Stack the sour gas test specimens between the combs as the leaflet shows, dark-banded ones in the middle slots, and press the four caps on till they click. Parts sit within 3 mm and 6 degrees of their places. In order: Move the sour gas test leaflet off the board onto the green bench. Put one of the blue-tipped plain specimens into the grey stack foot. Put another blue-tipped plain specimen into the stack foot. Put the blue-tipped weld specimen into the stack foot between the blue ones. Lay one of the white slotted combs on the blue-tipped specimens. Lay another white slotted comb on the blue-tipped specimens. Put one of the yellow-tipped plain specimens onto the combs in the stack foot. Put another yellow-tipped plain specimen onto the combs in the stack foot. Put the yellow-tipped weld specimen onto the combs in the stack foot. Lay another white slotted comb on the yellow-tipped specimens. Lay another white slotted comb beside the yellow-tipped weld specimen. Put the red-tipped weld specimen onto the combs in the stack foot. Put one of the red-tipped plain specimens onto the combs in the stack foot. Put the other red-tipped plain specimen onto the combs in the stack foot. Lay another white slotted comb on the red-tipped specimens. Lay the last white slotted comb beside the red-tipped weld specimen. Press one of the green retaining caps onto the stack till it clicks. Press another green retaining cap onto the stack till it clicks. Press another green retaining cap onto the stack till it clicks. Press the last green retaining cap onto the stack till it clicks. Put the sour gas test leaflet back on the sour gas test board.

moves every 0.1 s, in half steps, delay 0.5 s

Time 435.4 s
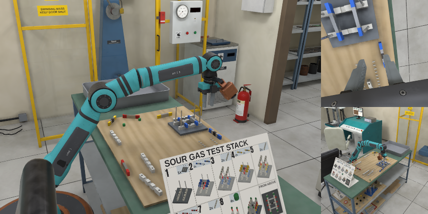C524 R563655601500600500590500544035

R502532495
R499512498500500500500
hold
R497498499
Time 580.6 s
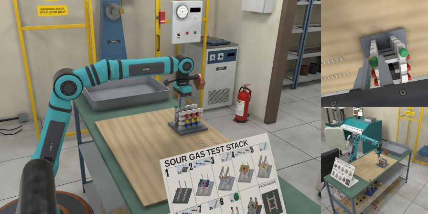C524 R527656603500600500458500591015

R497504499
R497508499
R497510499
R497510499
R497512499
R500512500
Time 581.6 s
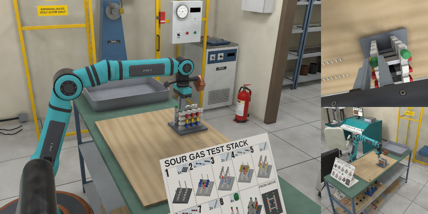C524 R527659602500600500458500591015

R500510500
R500506500
R500500500
hold
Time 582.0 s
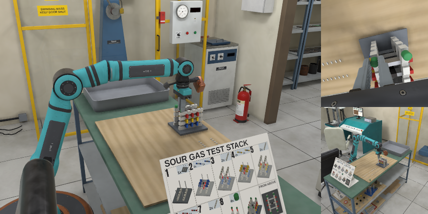C524 R527660602500600500458500591015

hold
hold
R497496499500500500500
hold
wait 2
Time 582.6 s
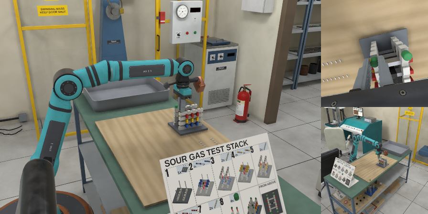C524 R527660602499600500458500591015

hold
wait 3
R497496499500500500512
hold
hold
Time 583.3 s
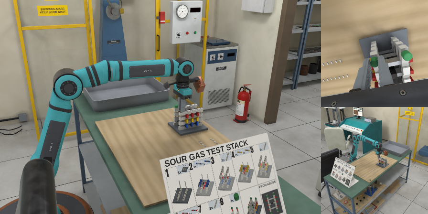C524 R527660602499600500458500591015

hold
R497494499
R497480499
R497466495
R494462478
R488470455
R478482420
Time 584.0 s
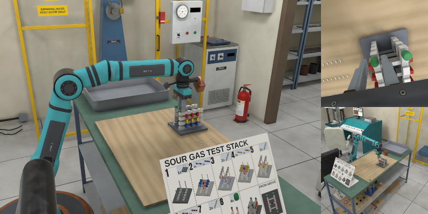C524 R527660602499600500458500591027

R468492389500500500513
R463500365
R460506355
R459512351
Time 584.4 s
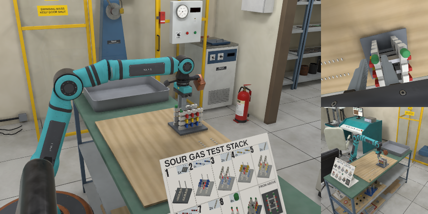C524 R527656602499600500458500591027

R458518350499498498500
R458526350
R459530351
R460534351
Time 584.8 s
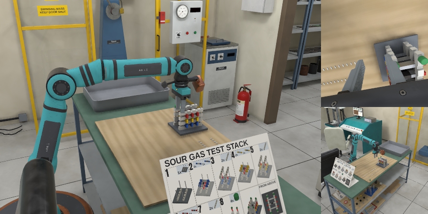C524 R524654587499600500458500591040

R461538352
R459538351
R459538353
R459538353
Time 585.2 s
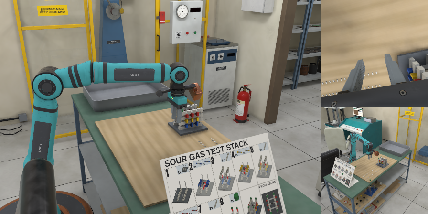C524 R518657564500600500458500591040

R460538355
R462538368
R468538385
R477542418
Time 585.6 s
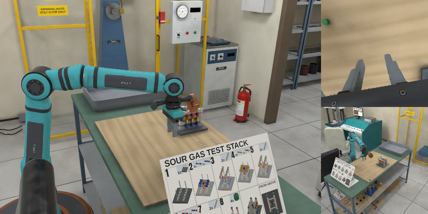C524 R512663541500600500458500591040

R484544448
R493534475
R495520489
hold
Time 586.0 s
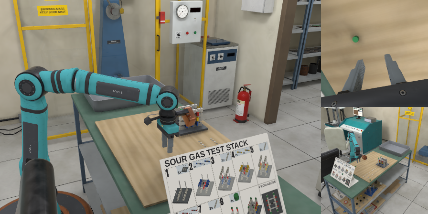C524 R506670518500600500458500591040

hold
hold
hold
hold
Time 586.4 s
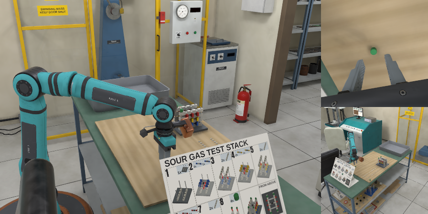C524 R504676508500600500458500591040

hold
R501498502
hold
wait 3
R497512499
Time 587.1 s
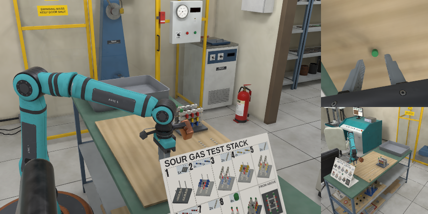C524 R503678507500600500458500591040

R497526499
R497544499
R498552501
R498550501
R496540502
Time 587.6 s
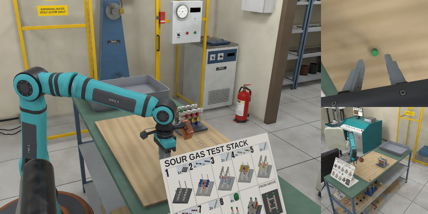C524 R504678507500600500458500591040

R498524501
hold
hold
R497498499
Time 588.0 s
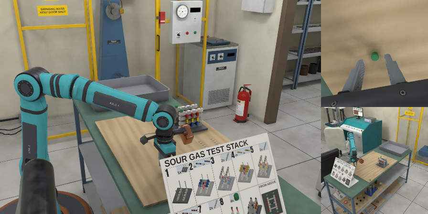C524 R504685507500600500458500591040

R497496499500500500460
hold
hold
R498498501
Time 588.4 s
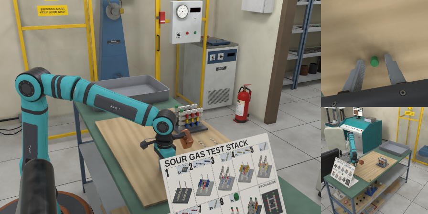C524 R504689508500600500458500591040

hold
hold
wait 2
R498486501
R498464501
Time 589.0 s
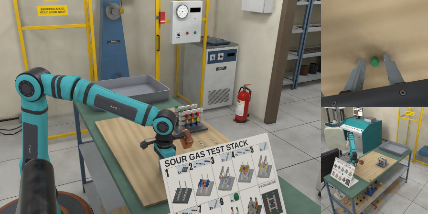C524 R504689508500600500458500591026

R502440510
R509424524
R520424548
R533434575
R546446598
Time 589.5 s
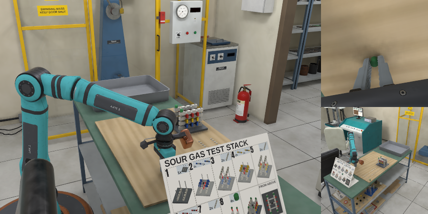C524 R504688508500600500458500591015

R556454618
R558456627
R560456631
R560458631
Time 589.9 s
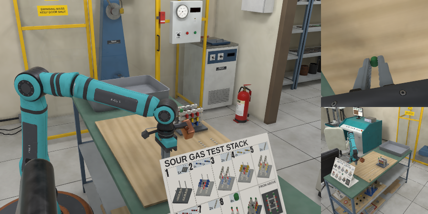C524 R506678512500600500458500591015

R560458631
R560458631
R560458631
R560458631
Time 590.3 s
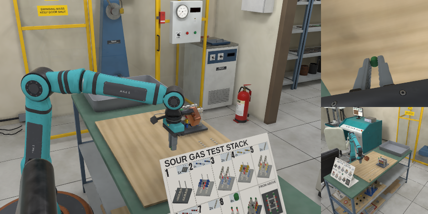C524 R514670530500600499458501591015

R560458631
R561462633
R561464633
R561470635
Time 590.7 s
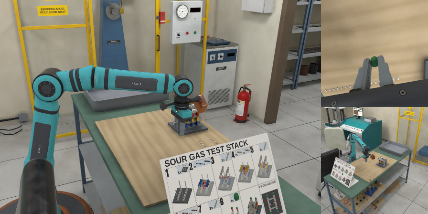C524 R524664550500600499458501591015

R561476635
R560482636
R560488636
R560492631
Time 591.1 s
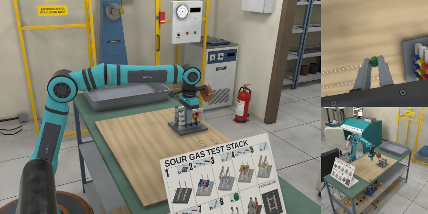C524 R534658571500600499458501591015

R555496622
R545502600
R532510571
R516512543
